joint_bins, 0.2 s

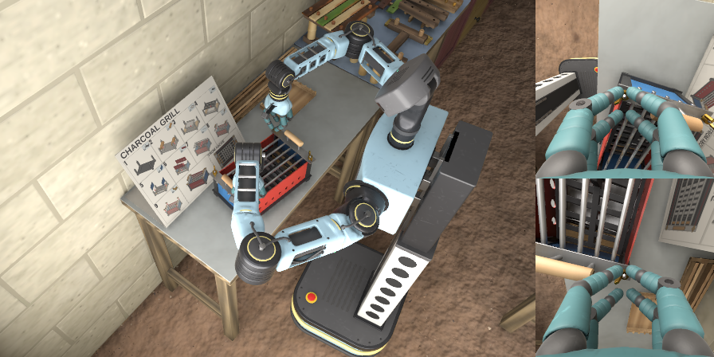R joints 95 36 -90 104 -86 92 -108, 449 -101 956, 0 0 -100, 100 -6 0, 3, tips 19 -10 131, 19 9 131, -19 10 131, -19 -10 131. L joints 114 60 -109 125 -80 84 60, 389 205 955, 0 0 -100, 100 -4 0, 2, tips 19 10 131, 19 -9 131, -19 -10 131, -19 9 131. Torso joints 658. Base. Camera 27 850 2157, 24 -51 -83, -89 -46 3

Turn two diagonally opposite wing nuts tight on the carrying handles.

126 128 125 128 126 125 199 7 128 128 128 128 128 128 128 128 128 128 128 128 122 129 129 129 123 126 56 7 128 128 128 128 128 128 128 128 128 128 128 128 128 128 128 128
